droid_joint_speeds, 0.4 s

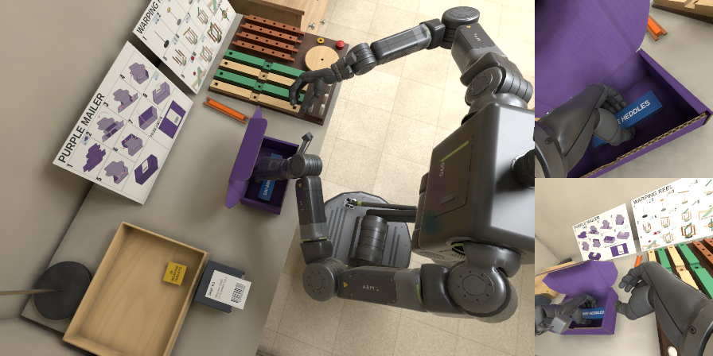R joints 19 69 -34 119 56 -23 79, 459 -210 170, 20 82 -54, 97 -23 1, 26, tips 15 27 124, 21 67 125, 4 68 125, -13 68 121, -28 70 109. L joints 47 12 -69 91 13 -83 66, 491 -14 17, 0 0 -100, -100 1 0, 43, tips 15 -18 124, 21 -75 125, 4 -76 125, -12 -76 122, -27 -73 110. Torso joints 323. Base. Camera 400 316 999, 9 -30 -95, -95 -30 0

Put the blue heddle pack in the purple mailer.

[0.00, 0.00, 0.00, 0.00, 0.00, 0.00, 0.00, 0.73, 0.000, 0.000, 0.000, 0.000, 0.000, 0.000, 0.000, 0.000, 0.000, 0.000, 0.000, 0.000, 0.000, 0.000, 0.000, 0.02, 0.00, 0.02, 0.04, 0.02, -0.05, -0.01, 0.47, 0.000, 0.003, 0.000, 0.000, -0.002, 0.000, 0.000, 0.000, 0.000, 0.000, 0.000, 0.000, 0.000, -0.006, 0.000, 0.000, 0.000, 0.000, 0.000]
